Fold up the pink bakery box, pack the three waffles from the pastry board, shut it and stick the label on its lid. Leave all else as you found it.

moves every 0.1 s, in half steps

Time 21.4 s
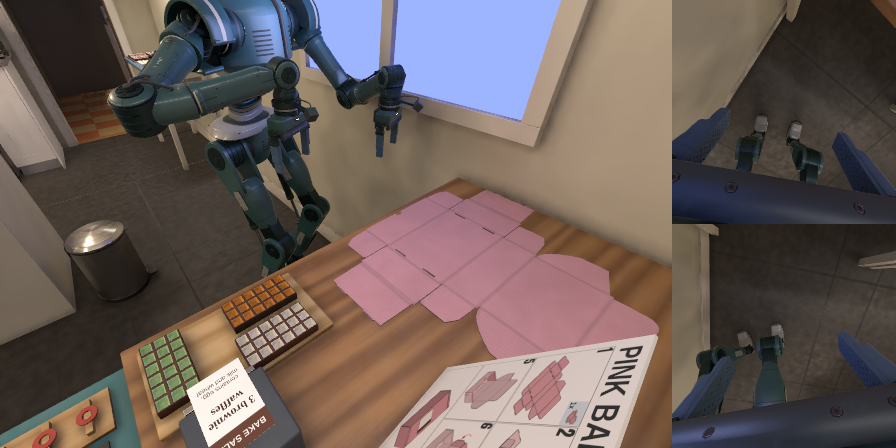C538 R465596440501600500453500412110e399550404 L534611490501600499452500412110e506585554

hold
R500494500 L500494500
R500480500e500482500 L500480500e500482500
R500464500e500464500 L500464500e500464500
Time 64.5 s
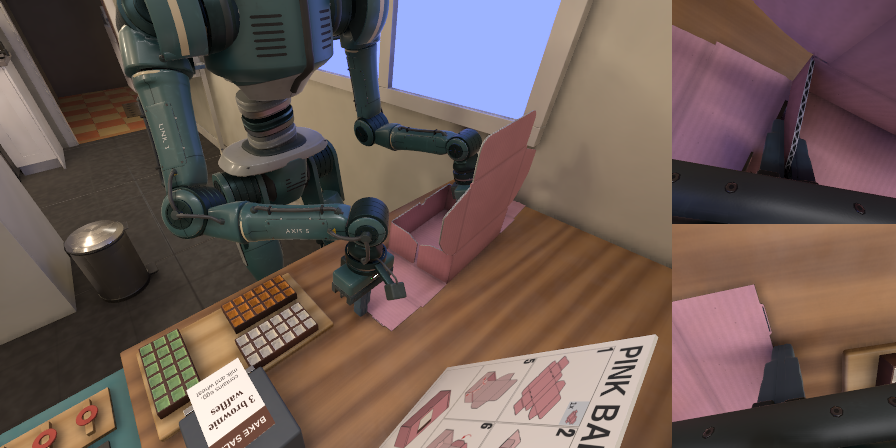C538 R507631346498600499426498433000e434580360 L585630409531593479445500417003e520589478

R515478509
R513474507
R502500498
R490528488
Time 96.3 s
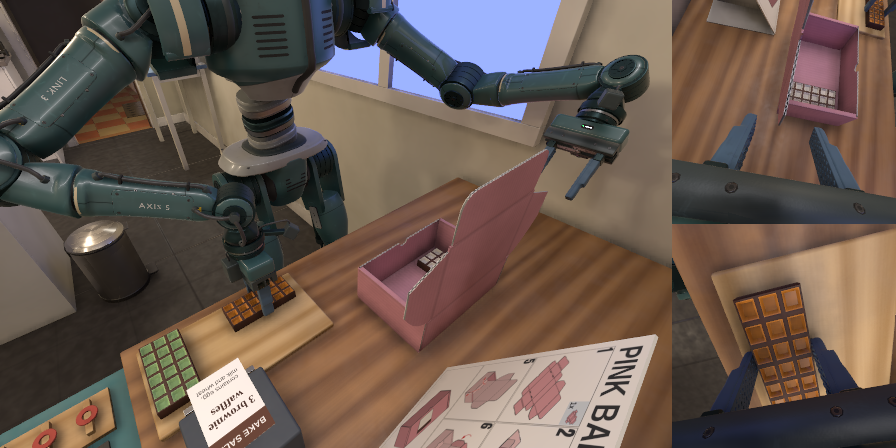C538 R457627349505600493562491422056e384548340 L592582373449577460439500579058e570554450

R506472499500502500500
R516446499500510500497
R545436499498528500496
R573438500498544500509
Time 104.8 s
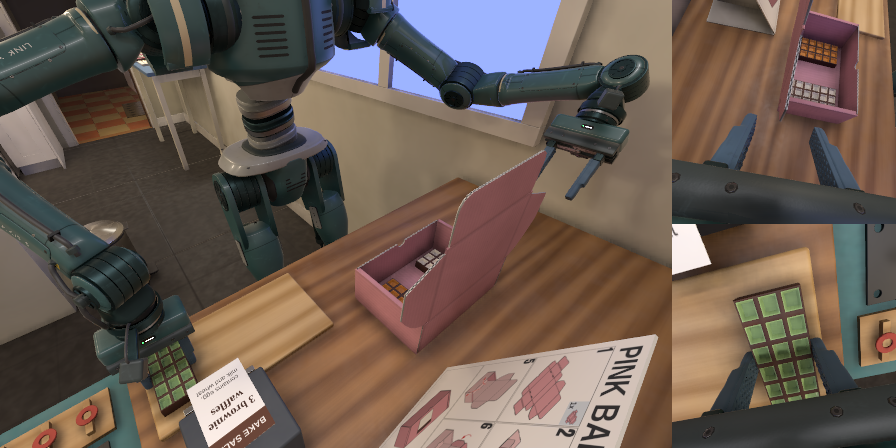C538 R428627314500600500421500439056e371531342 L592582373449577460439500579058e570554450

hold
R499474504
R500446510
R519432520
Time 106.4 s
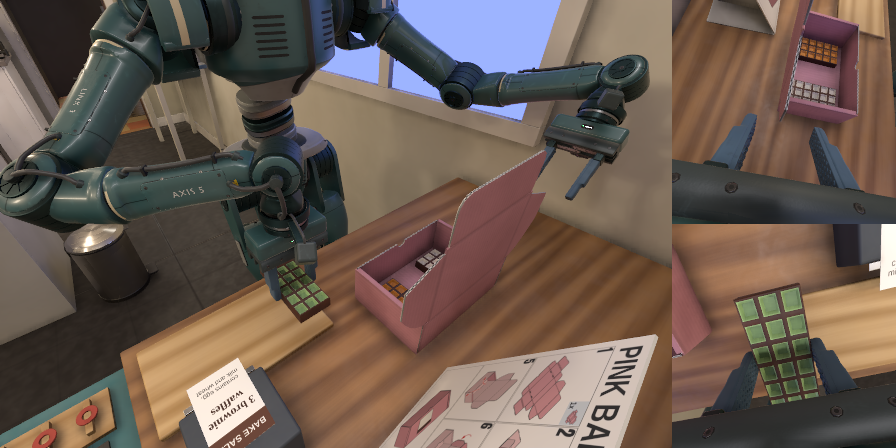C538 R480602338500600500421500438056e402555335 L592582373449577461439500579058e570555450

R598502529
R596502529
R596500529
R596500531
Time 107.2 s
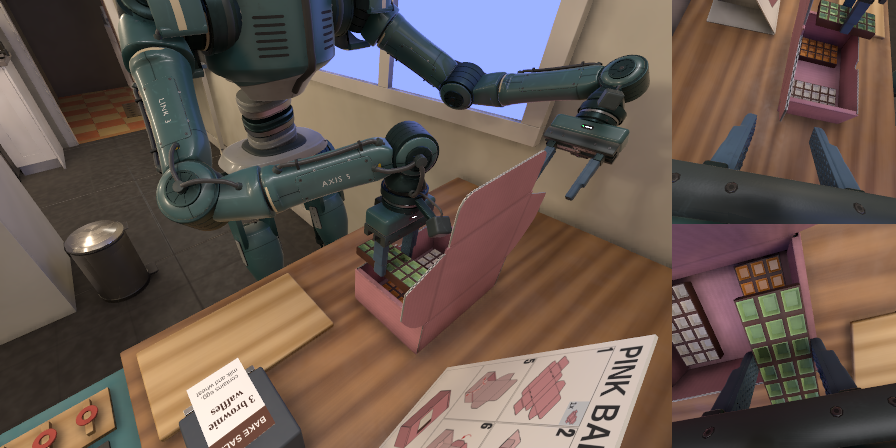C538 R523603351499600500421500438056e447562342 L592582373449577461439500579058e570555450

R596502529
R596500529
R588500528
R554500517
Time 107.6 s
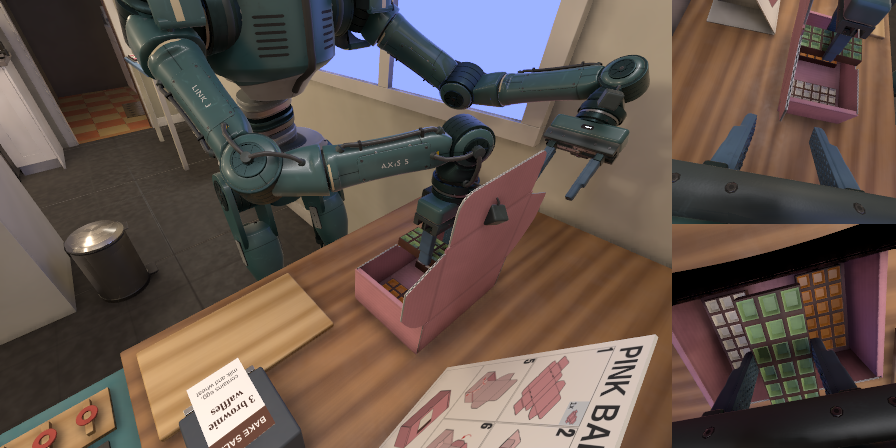C538 R543603357499600500421499438056e466556350 L592582373449577460439500579058e570554450

R518500503
hold
R500500500500498498500
R500500500
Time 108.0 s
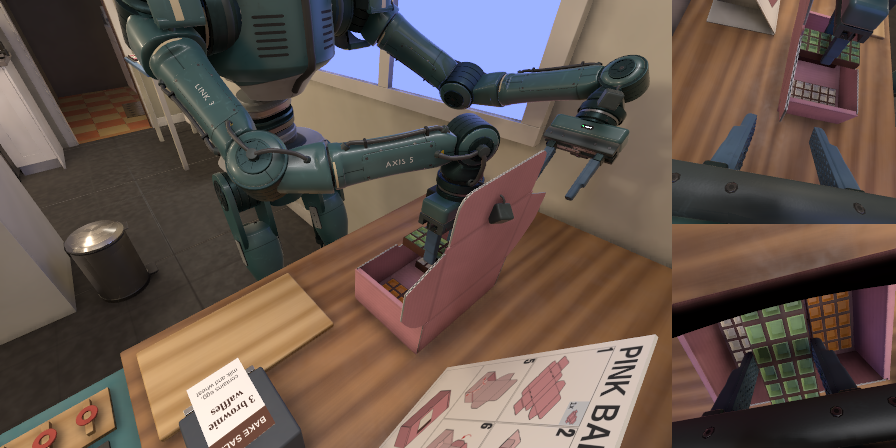C538 R543603357500600500422500438056e468555351 L592582373449577461439500579058e570554450

hold
hold
hold
R498530500
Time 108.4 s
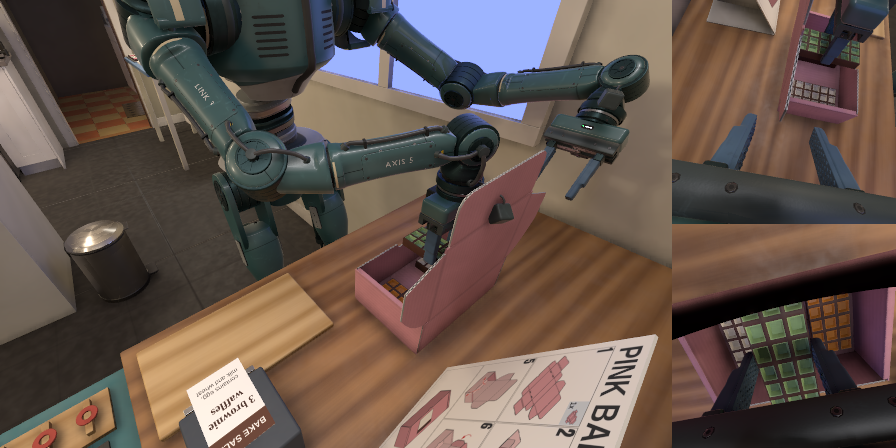C538 R543603357500600500422500438056e468555351 L592582373449577460439500579058e570554450

R494560499
R492570498
R494566497
R498556500
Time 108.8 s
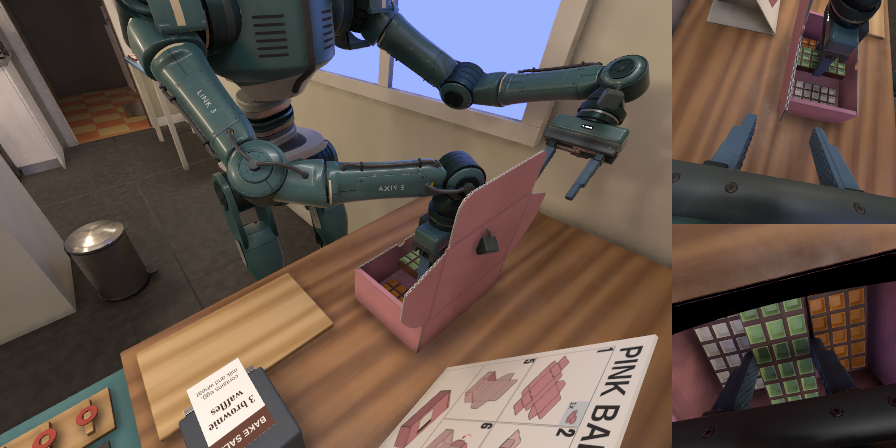C538 R542618356500600500422500438056e467560354 L592582373449577460439500579058e570554450

R500544500
R498534500
R498526500498500500513
R500514500
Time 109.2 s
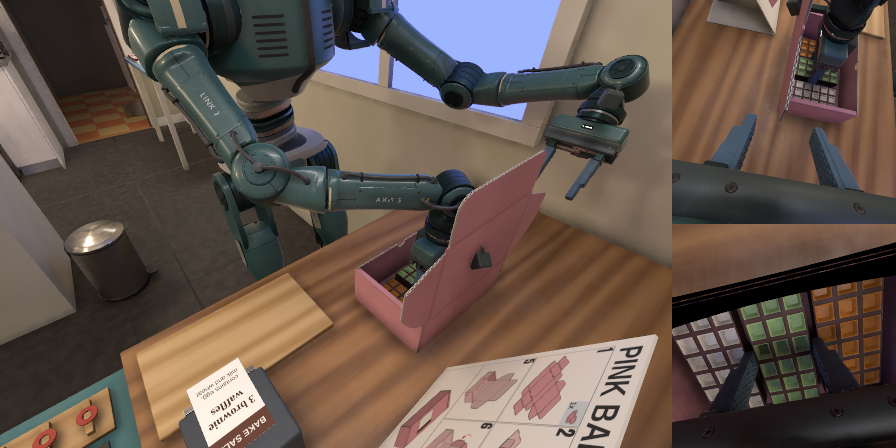C538 R542625356500600500422500438063e467562356 L592582373449577460439500579058e570554450

R500504502500500500500
hold
R500496500
R500468500
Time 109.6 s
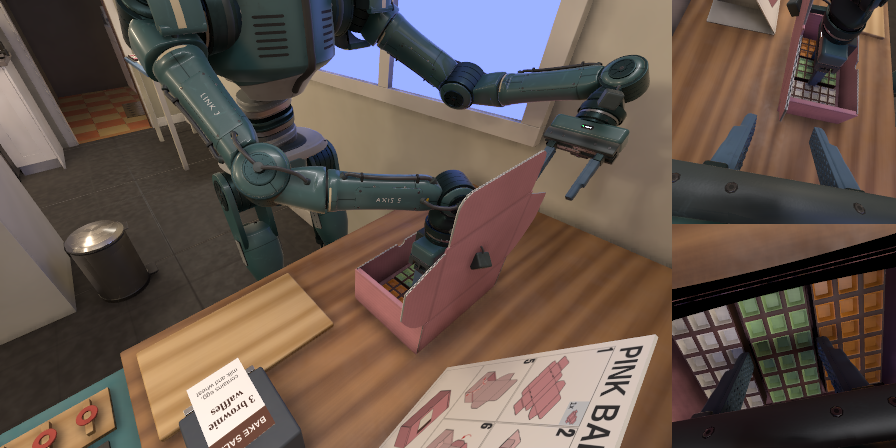C538 R542624357500600500422500438069e467562356 L592582373449577460439500579058e570554450

R502434498e499480475
R500412498
R492404498500496500489
R474408495502480500500
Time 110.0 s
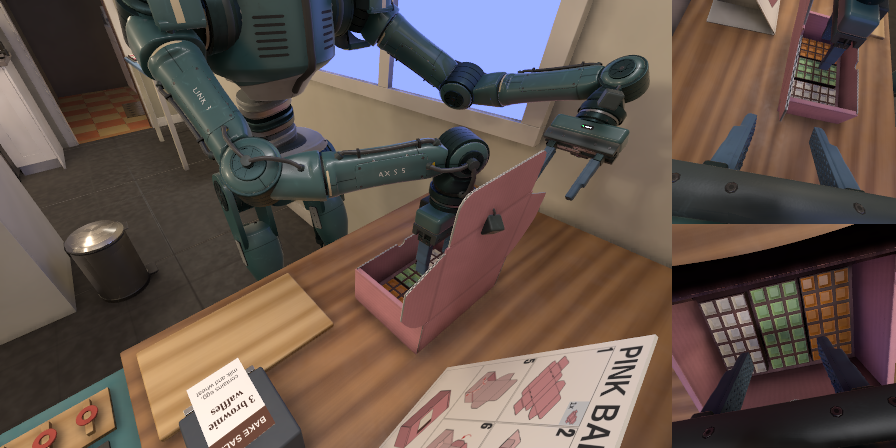C538 R541605356501600500424500435064e466558351 L592582373449577460439500579058e570554450

R455416489502462500500
R445424479502450500500e457474447
R441430470502446498500e448458435
R443438456504442493500e437456435
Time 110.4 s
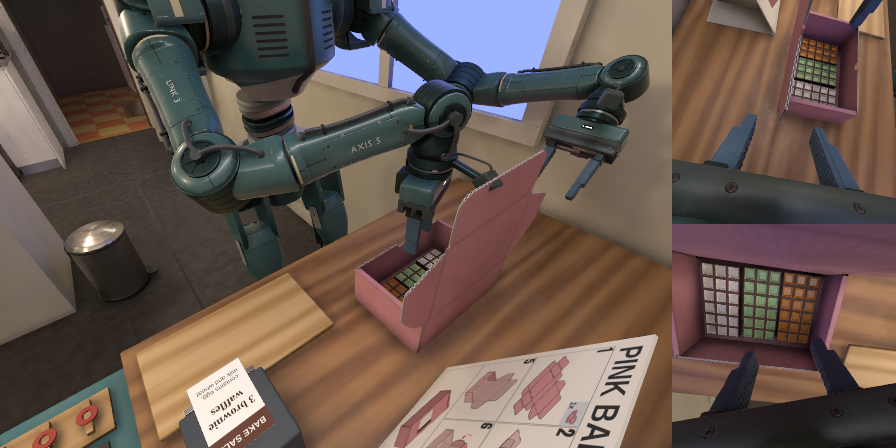C538 R528589351503600500453501412058e456552339 L592582373449577460439500579058e570555450

R448446443504438489500
R452450433507436487500
R452452432507436485500
R455454430505438485500
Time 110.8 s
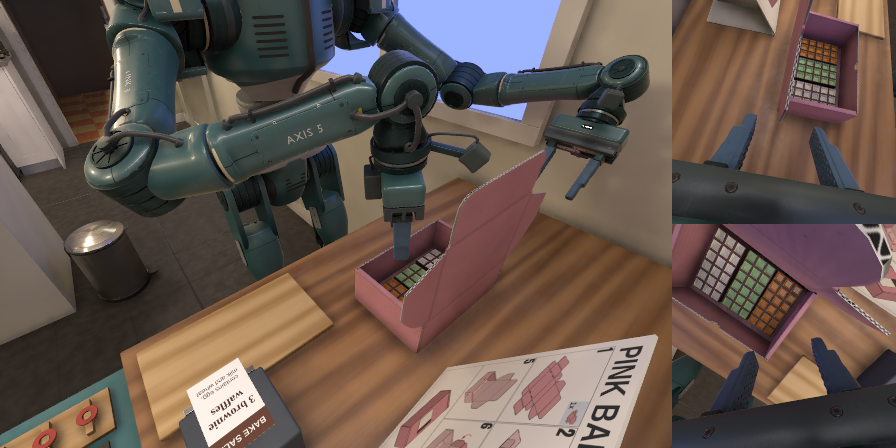C538 R518578337512599507500507400058e440545328 L592582373449577460439500579058e570555450

R461456431505438485500
R479468429503440486500
R500480427499440485500
R521494427497440485500
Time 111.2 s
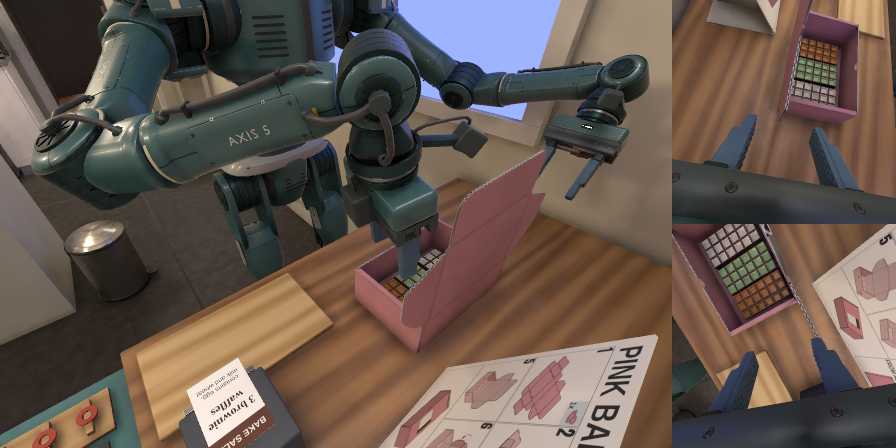C538 R515571321518597514545505411058e432539325 L592582373449577460439500579058e570555450

R532500431496446487500
R523502458496468491500
R509502485
R500502498498498500500
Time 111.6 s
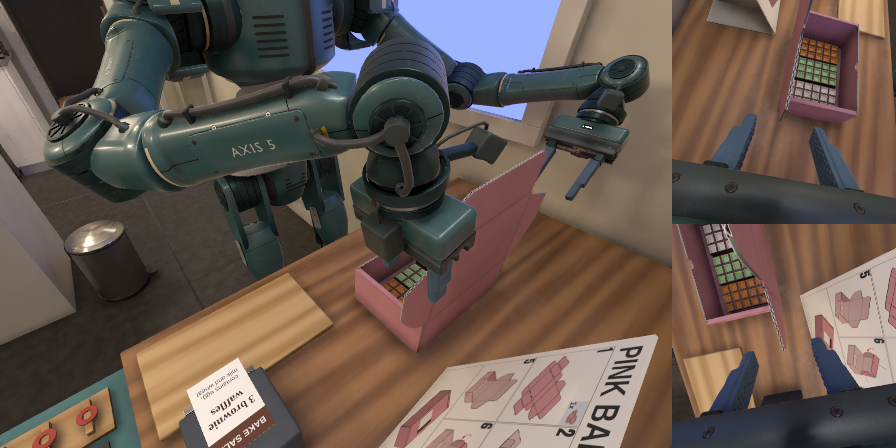C538 R519571313520597516562500422058e437537325 L592582373449577460439500579058e570555450

hold
hold
R504532511 L484518489
R508560522500502500485 L468534477500498500485
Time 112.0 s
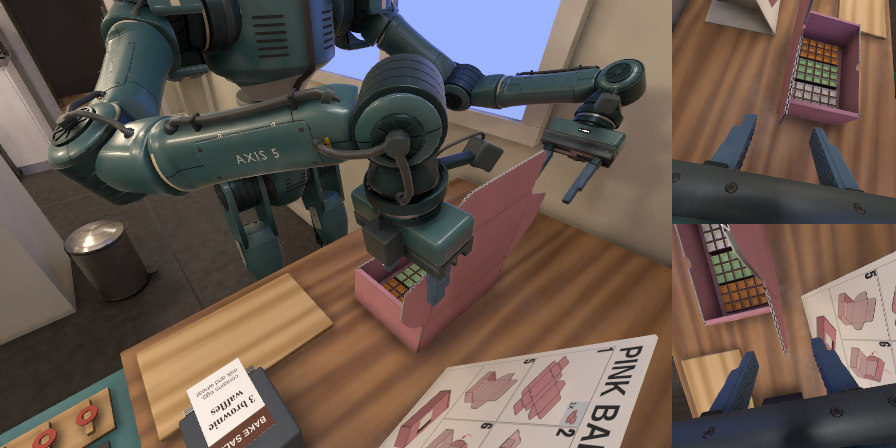C538 R519576315520597516562500422058e437538325 L590584371449577460439500579058e570555449

R508562520 L466540477
R508546510500500500471 L477534483500500500473
R507530505 L486522489
R504516503500500500461 L493512493500500500463
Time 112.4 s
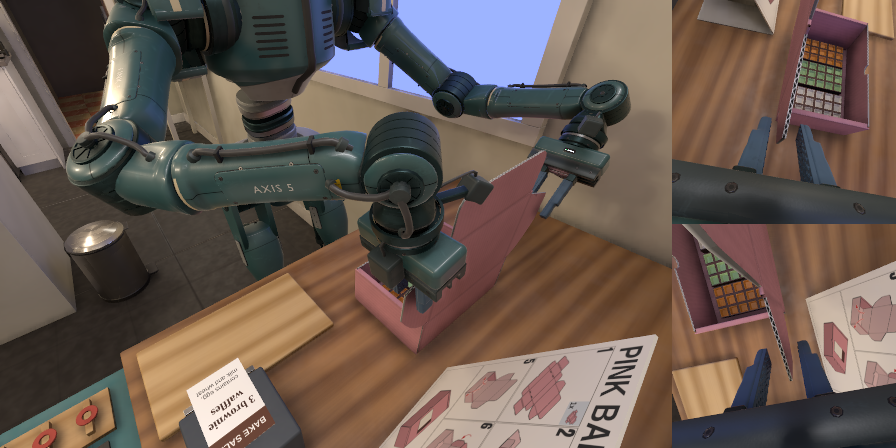C538 R521585317520597516562500422025e437543327 L585590368449577460438500579024e567559448

R502506500 L496506497
R500502500 L498502500
hold
hold
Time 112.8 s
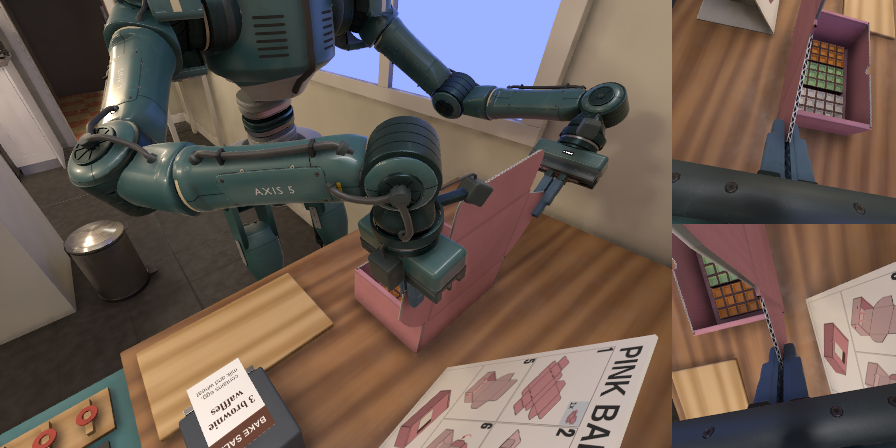C538 R521586317520597516562500421002e437543327 L585591368450577460438500579002e566559448

hold
R498500502500504500500 L498500502500496500500
R494500511500528500500 L490500510500472500500
R488500522498552500500 L480500519500448500500
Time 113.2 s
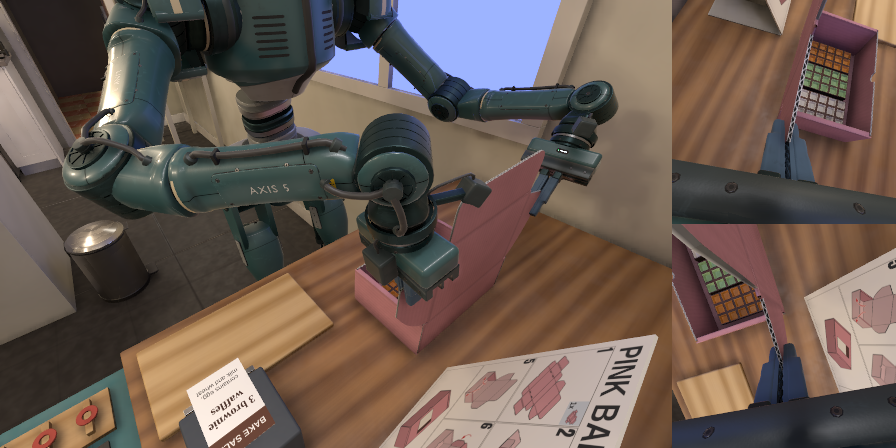C538 R520586319523597513550500413002e435544327 L583591369456577453427501569002e565563452

R486500530498566500500 L471500523500434500500
R490500533500572502500e475512503 L468502520502430500500
R495500534500574502500 L465502513502428500500
R501500535500574502500 L462502509502428500500e435548538
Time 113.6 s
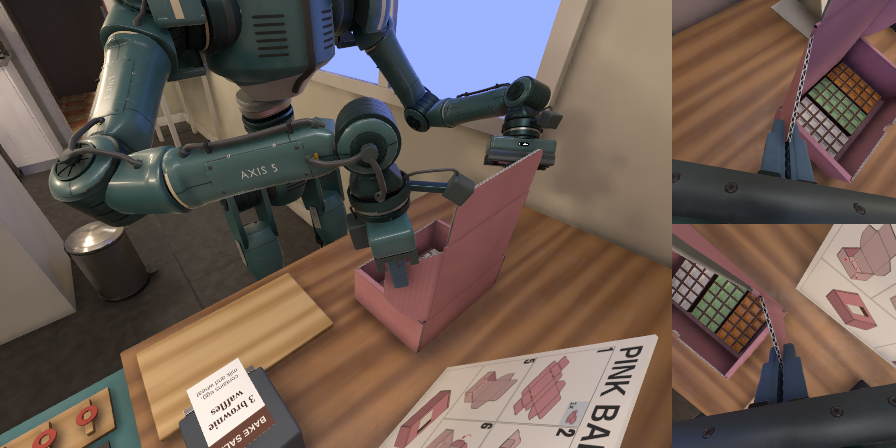C538 R518586326526596499498500400002e429548328 L576591373487576437402501521002e554576469

R505500536500572502500 L460502504502428500500e429544517
R510500534498572502500 L460504498502430500500e427540498
R513502535496570499500 L460506494498432500500e420536484
R513504535493568496500 L461508492494434497500
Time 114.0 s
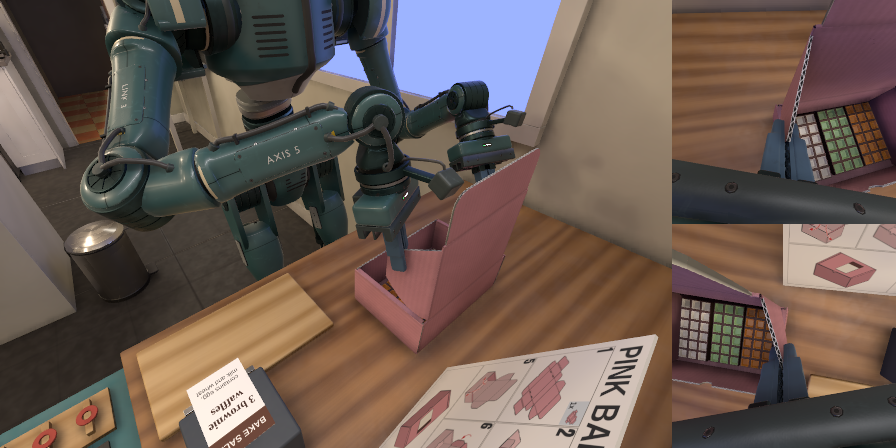C538 R519586332524596487451500413002e433552331 L569591373519575437404501473002e537585471

R513506535489560492500 L461510492491440496500
R510510533486554489500 L465514493485448493500
R506514530483542484500 L468516496481462492500
R501518527481528484500 L474520499478474489500
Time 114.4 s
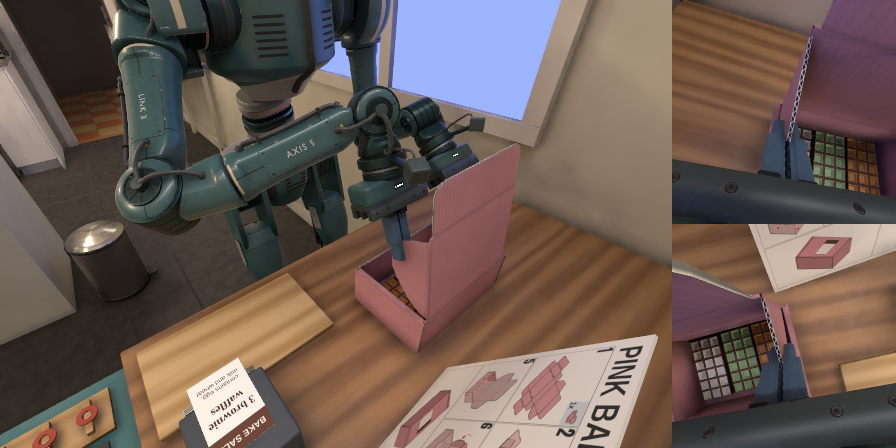C538 R521588339525592469420502440002e438558336 L563593373548566442423500436002e517590469

R493522523475514483500 L479524504476488485500
R488526522471500482500 L484526509476500479500
R482530517466484485500 L491530517478516475500
R479528512465476491513 L495530517483526472500
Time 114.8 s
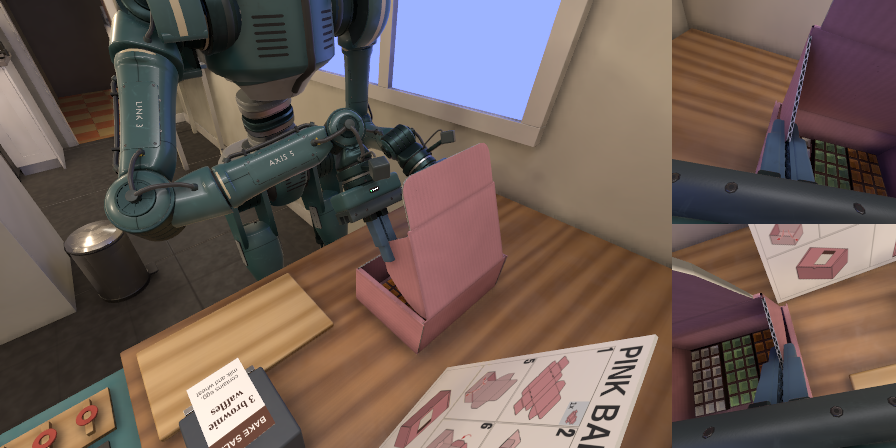C538 R518593343540577450420503440002e430563339 L560598376558542430423499436002e509590483

R486518508476482497500 L496520511491518482500
R496508501 L495510503499508494500
hold
R497496504
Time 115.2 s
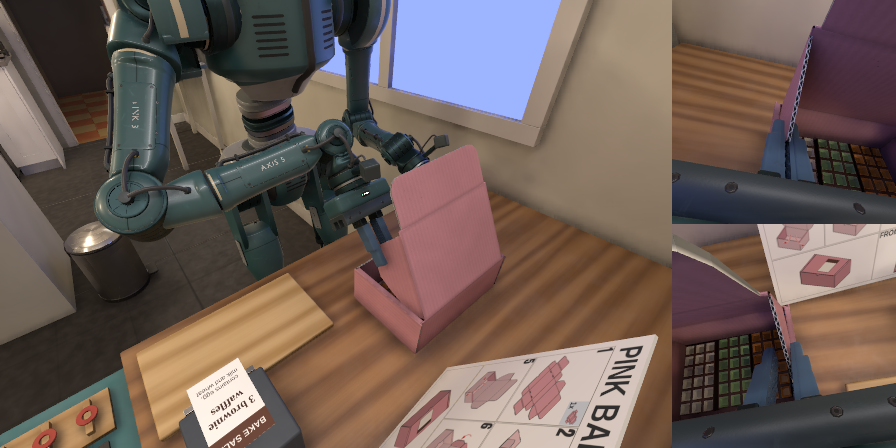C538 R517595344543573447423498436015e426564339 L560600377556537426420502441002e510588490

R483468523
R468438537500498502505e506488491
R469424514493484513500e505466473
R477424481488468528500e502444458
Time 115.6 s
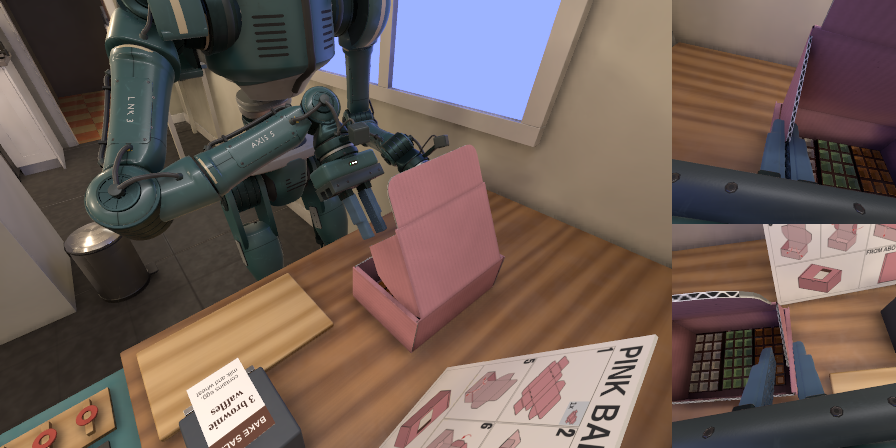C538 R511582348542574448430491430020e427560336 L559600376555536425419501441002e510588490

R484424456486458538500
R490426447486454540500
R501442451484452538500
R512458458485450536500
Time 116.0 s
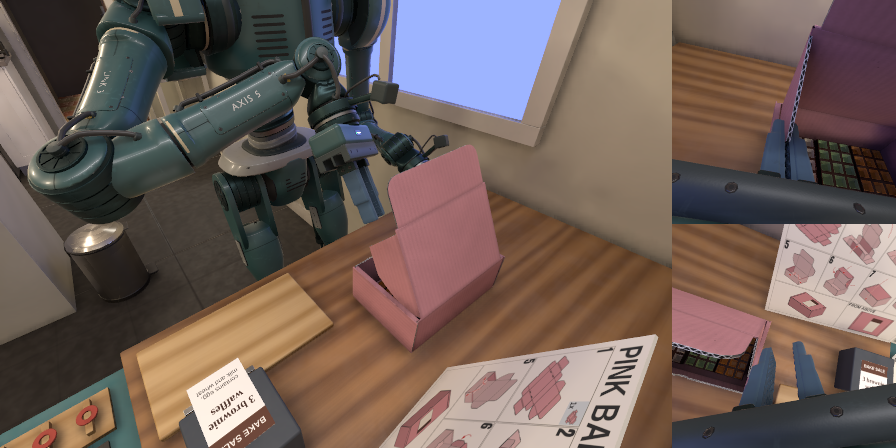C538 R510568338538579453465465413020e426545327 L559600376555536425419501441002e510588490

R520472461485450536500
R525478464485448534500
R529480467487448534500
R532480474487448534540
